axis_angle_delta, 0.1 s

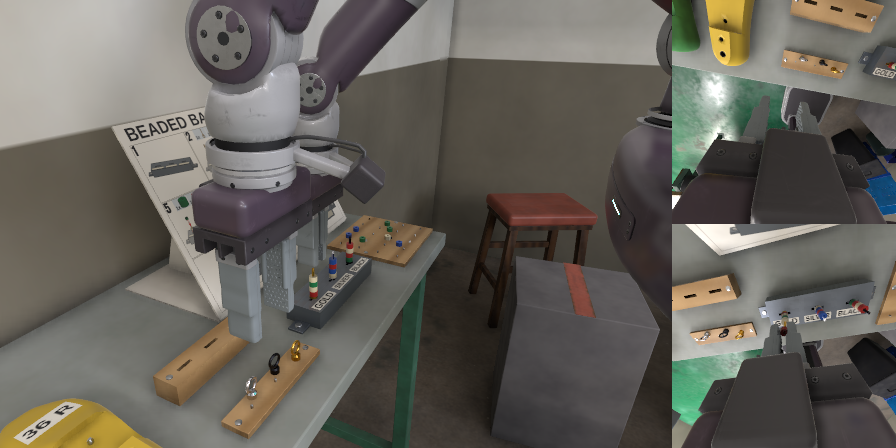R 489 57 100, 0 0 -100, 0 -100 0, 11. L 416 270 159, 1 0 -100, 0 -100 0, 40. Base. Camera 206 540 389, 42 -82 -40, -89 -46 1

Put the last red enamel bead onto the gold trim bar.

right position: 0.0 -0.1 -0.3; gripper: 0.0
left position: 0.0 0.0 0.0
base: 0.0 0.0 0.0
